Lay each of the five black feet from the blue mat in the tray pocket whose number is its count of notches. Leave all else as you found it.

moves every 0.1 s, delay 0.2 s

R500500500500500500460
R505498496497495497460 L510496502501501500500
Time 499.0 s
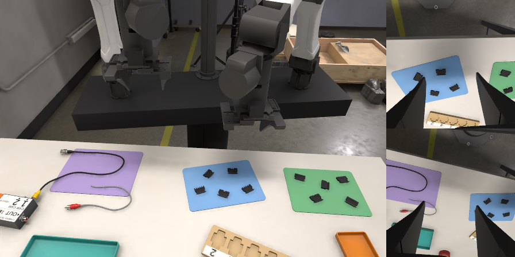C539 R471578384501600501600499508075 L533603375500600498600500506075

R513495490492488492463 L525489506503503500500
R523500482488479488500 L544481507505504500500
R535509474486470486500 L564473508506505501500
R547515467484462484500 L576465507505504502500
R555518462482456483500 L578462508504503503500
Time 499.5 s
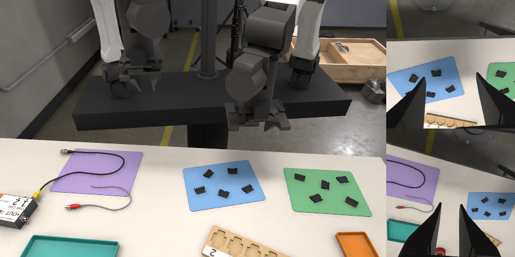C539 R473578382504600498599496516027 L538603375501600501600499506075

R562525459481451484500 L573464511503503503500
R568531457480448485500 L563470515503502503500
R573537460480447485500 L551476517503502502500
R576543465480447487500 L539481517503502502500
R575549471482449488500 L526485516502502502500
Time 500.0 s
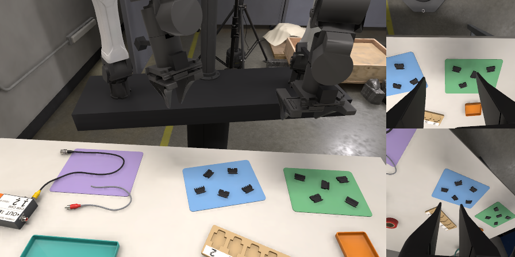C539 R491584372525596486579488560027 L564592374499600502600501510075

R573555476484451490500 L516489513502501502500
R567558481487455492500
R559560485489459494500
R550560491491464495500
R541557497493469496500
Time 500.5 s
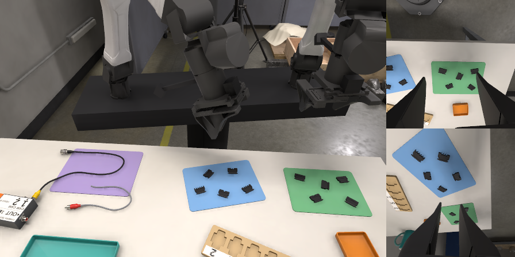C539 R514600364541591489537494593027 L573588376499600503599501511075

R534552501495474496500
R527547504497479498500 L502496506500501502500
R519543506499484499500
R512538508501488500500
R507530508502491501500
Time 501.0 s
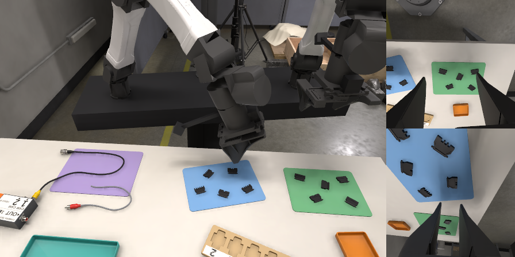C539 R525618363545589497508500600027 L573588377499600503599501510075

R504522507
R502516507
hold
R502511506502497500500
hold
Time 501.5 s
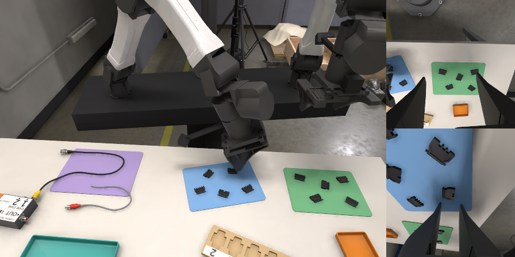C539 R527624364544590500501499600027 L573588377498600503599501510075

hold
R503494499501497498500
R504480492499498495500
R502475489499497494500
R501475489500497494500
R498486490502498497500
R495498493503498499500
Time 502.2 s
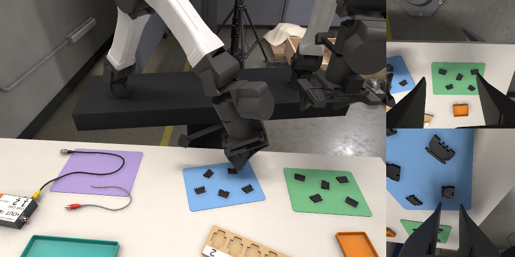C539 R527623363545589502500498600027 L573588377498600503599501510075

R495506497504498501500
R495510500
R496512501
R497511501504499501500
hold
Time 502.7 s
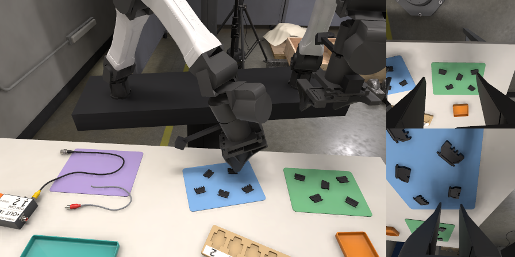C539 R525622361545589503499497600027 L573588377498600503599501510075

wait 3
R496507500501500502500
R493509501501501504500
R491514503502501506500
R489519504503501507500
R488522505504501507500
R488524506504501507500
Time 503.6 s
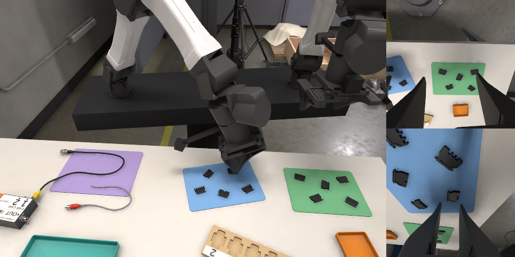C539 R525624361544589504499496600027 L573588377498600503599501510075

R489520505
hold
hold
R495501500500500502495
R497491497499500500492
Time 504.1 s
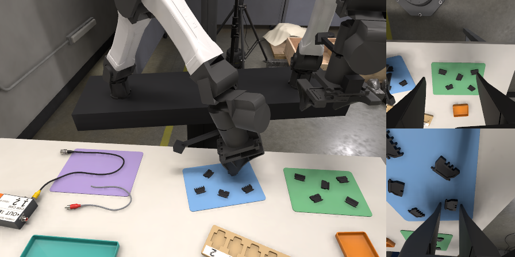C539 R523627362542591505499494600027 L573588377498600503599501510075

R498488497498500500500
R498488497498500500496
hold
hold
hold
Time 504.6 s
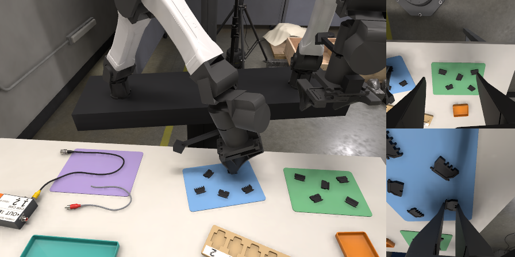C539 R523626362542591506499494600018 L573588377498600503599501510075

R499479493496500498497
R500472489495501497500
R498478484496504499500
R495486476498508502500
R492489459499513503500
R490491443499517504500
R486496430500520504500
R480502427501521505500
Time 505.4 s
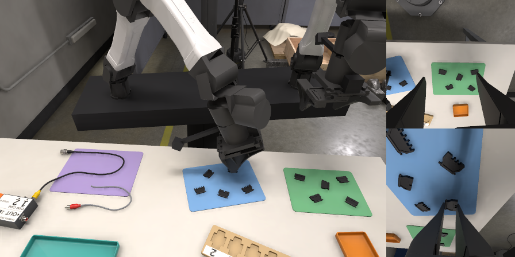C539 R523622359543590503502496600017 L573588377498600503599501510075

R474506433502521506500
R472507440502519506500
R472508451502516505500
R474510460503514505500
R475512469503512504500
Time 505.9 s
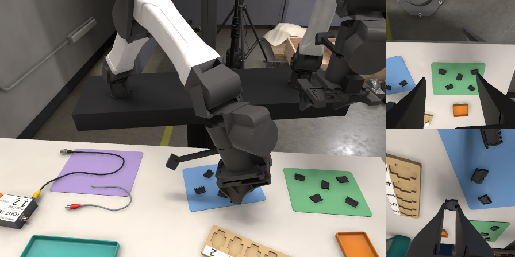C539 R521618331542590489524501597017 L573588377498600503599501510075

R477514476503510504500
R479516482504509504500
R481519488504508504500
R485520491504506503500
R487522496
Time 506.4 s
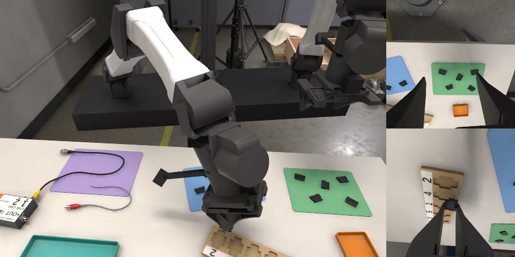C539 R514619318539590483536502593017 L573588377498600503599501510075

R490519499504503503500
R493515499
hold
hold
hold
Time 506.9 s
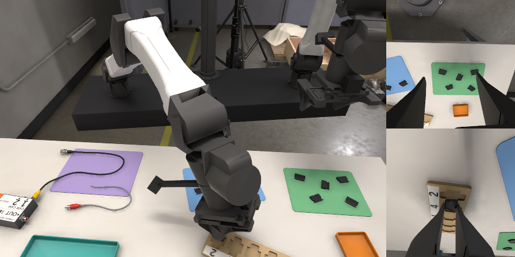C539 R511622316537591484539500592017 L573588377498600503599501510075

R499511498501499500500
R503514498501497499500
R503514498500497498500
R503514498
R503512498500497498500
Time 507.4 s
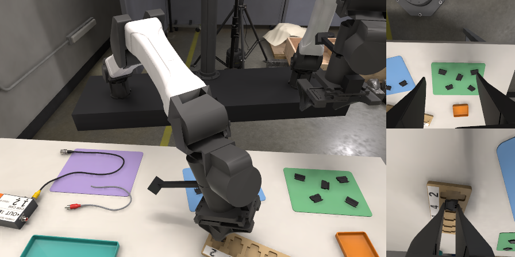C539 R511623315537591484539500592017 L573588377498600503599501510075

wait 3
R498513504503500501500
R495514508505502502500
R495514509
hold
hold
R495513506505507502500
R495512503504510502500
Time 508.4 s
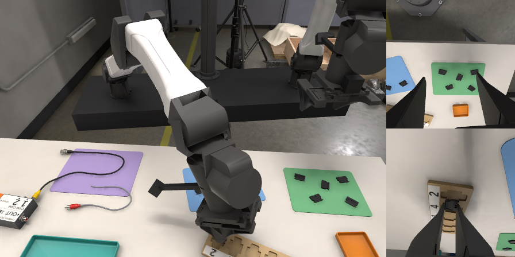C539 R512623315539591484537500593017 L573588377498600503599501510075

R494517504505511503500
R493523505505509504500
R492527506506507504500
R492531506
R493530506506503504500
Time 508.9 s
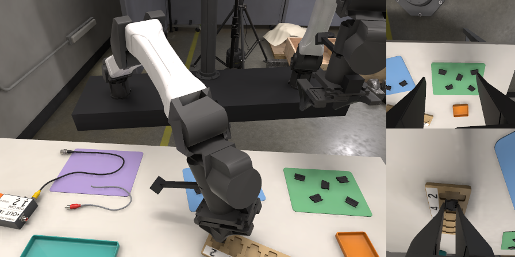C539 R512623315537591483544499590017 L573588377498600503599501510075

R493527505
hold
hold
R496504500500502501500
R498493498498502500508
R498490497
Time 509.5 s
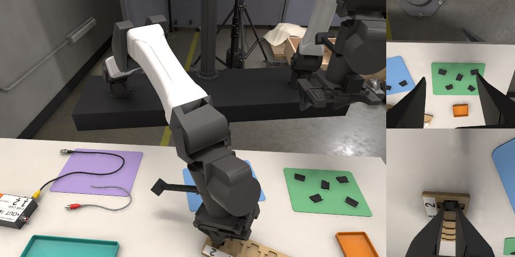C539 R511627316536592485545497589017 L573588377498600503599501510075

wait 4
R499490498498501499500
R500490498498500499513
hold
hold
hold
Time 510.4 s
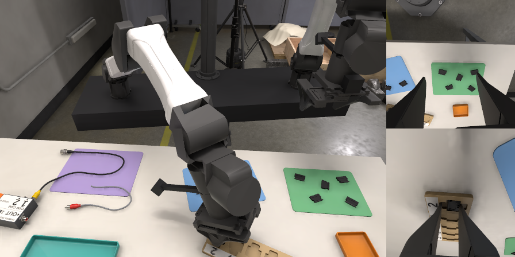C539 R511626316536592484545498589034 L573588377498600503599501510075

hold
hold
hold
hold
hold
hold
hold
hold
hold
hold
hold
hold
hold
L500496505
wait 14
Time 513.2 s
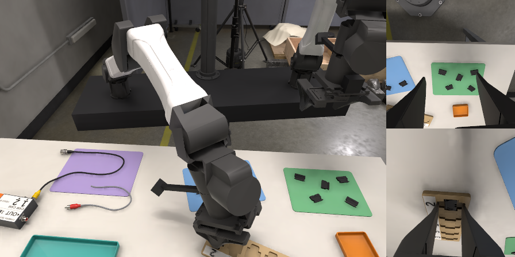C539 R511626316536592484545498589034 L573588377498600503599501510075

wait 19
R500490498
R499490498
R498490498498499498500
R495491498
R491491499497498497500
R486491501
R480491504497498497500
R474492506
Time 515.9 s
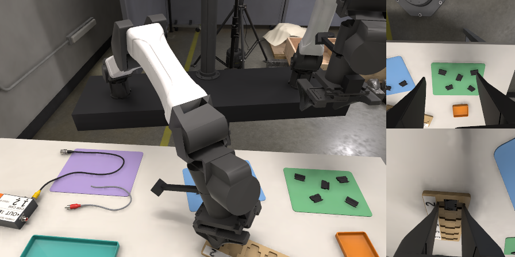C539 R511626316537592483544498590034 L573588377498600503599501510075

R469492508497498497500
R465491511
R462492514
R460493516
R460494517
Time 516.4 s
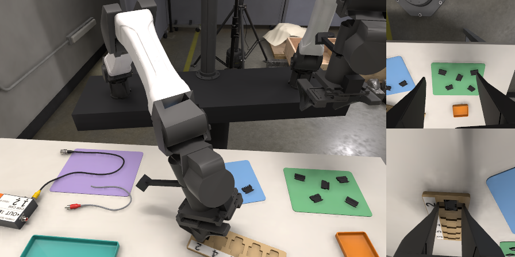C539 R501626321537591483544498590034 L573588377498600503599501510075

R461495517498499498500
R464495516
R467495515499499498500
R473496514499500498500
R478496512500500499500
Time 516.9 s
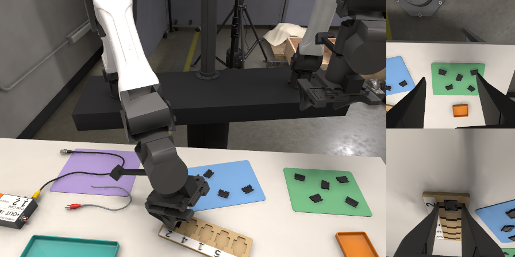C539 R488627327537591483544498590034 L573588377498600503599501510075

R485496509
R491496506500499499490
hold
hold
hold
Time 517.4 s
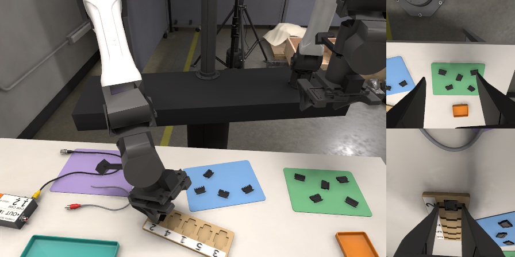C539 R480627330537591483545498589027 L573588377498600503599501510075

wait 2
R500486500497497498500
R505476499494494497500
R515466502493483498500
R528459508492471498500
R540470520496457500500
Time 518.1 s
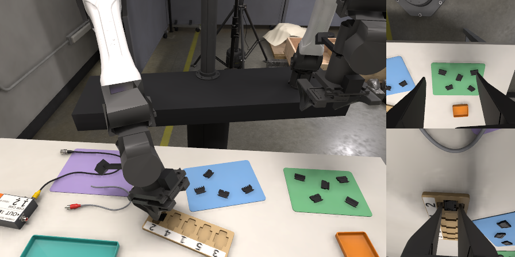C539 R481626330538591483543499590024 L573588377498600503599501510075

R552485531500446501503
R559495537502442500500
R557505541504444500500
R545516541506453501500
R531521537508463502500
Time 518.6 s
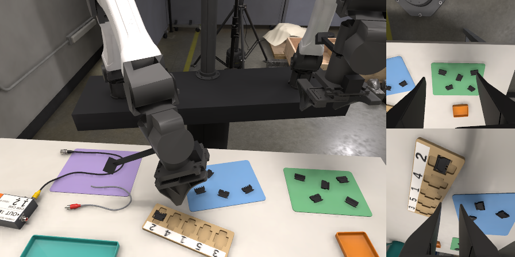C539 R495617335542590496500505600027 L573588377498600503599501510075

R519521528508475502500
R511518518
R507513510504492501500
hold
R503507503
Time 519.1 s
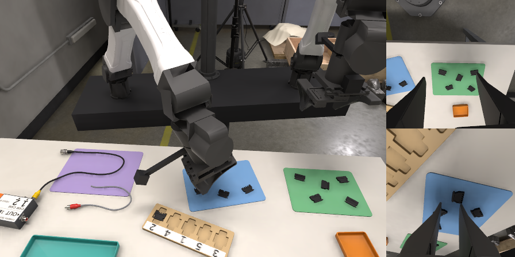C539 R505623346538591516464498593027 L573588377498600503599501510075

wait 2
R502506506504500500500
R500507510507502501500
R498512512508502502500
R497517513509502502500
R497520513509502503500
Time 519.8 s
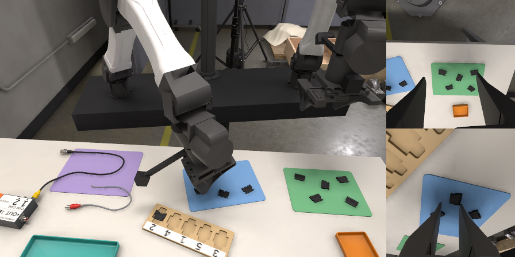C539 R504624347537591518464496593027 L573588377498600503599501510075

R498521512
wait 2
R501502505503502499496
R503492501500501498492
R504490501
R504490501
R504490501500501498500
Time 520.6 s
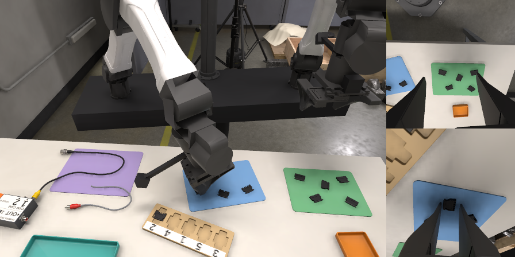C539 R503626349536591521465492593027 L573588377498600503599501510075

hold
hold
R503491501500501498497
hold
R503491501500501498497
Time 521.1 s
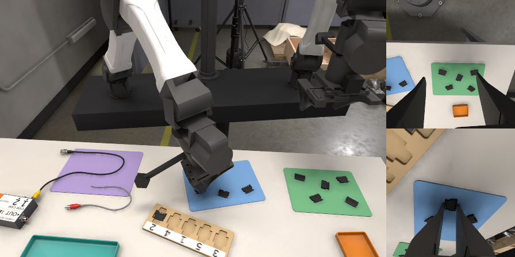C539 R503626348536591521465493593017 L573588377498600503599501510075

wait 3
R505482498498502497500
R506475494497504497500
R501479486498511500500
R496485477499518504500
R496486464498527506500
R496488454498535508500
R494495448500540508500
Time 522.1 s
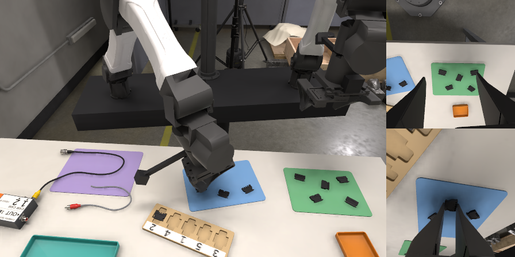C539 R504623346537591518471493595017 L573588377498600503599501510075

R492503450502542508500
R492508457503539507500
R493510465503535505500
R493511472504530504500
R493512478503525503500
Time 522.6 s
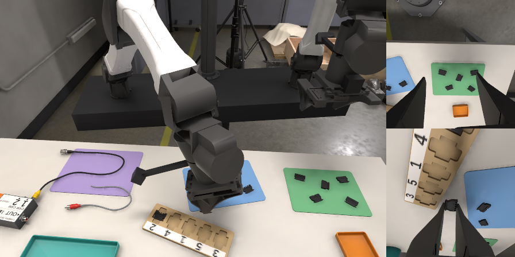C539 R505619327537593499509498600017 L573588377498600503599501510075

R493514482504521503500
R491517487504517503500
R492519491504512504500
R492521495
R493519499
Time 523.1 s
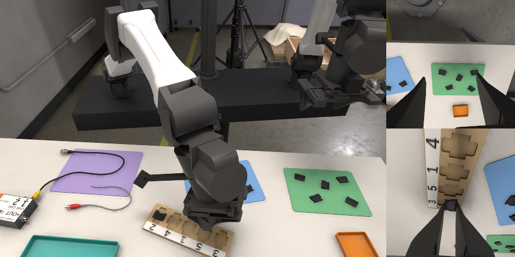C539 R505620319535593490534497594017 L573588377498600503599501510075

R494516500
R494511500503503502500
R495509499
hold
hold
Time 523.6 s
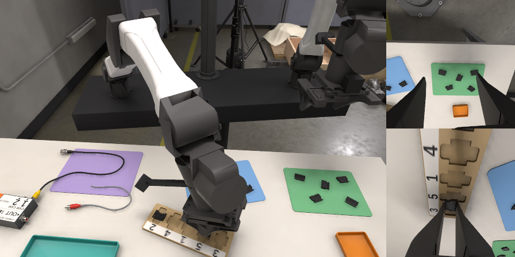C539 R505623318533594491536496593017 L573588377498600503599501510075

R495510500502504502500
R496512501502505503500
R495517502503505503500
R495523504504505504500
R495527505505504504500
R495528506505503504500
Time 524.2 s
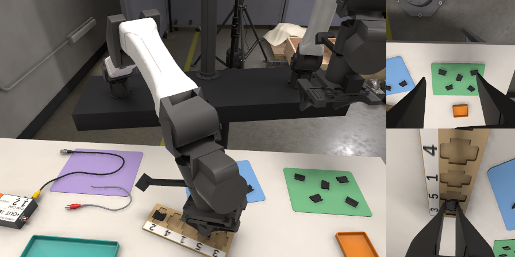C539 R505623318533594491538496593017 L573588377498600503599501510075

R495525505
hold
hold
R498502499500502501500
R500490496497502500510
R500487495497502499508
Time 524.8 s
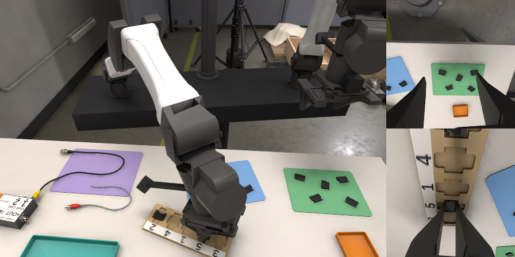C539 R504627319531595493539494592017 L573588377498600503599501510075

hold
R500487495
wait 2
R502476492495502499500
R504466490493502498500
R507466493
R511467497492501497500
R515467503
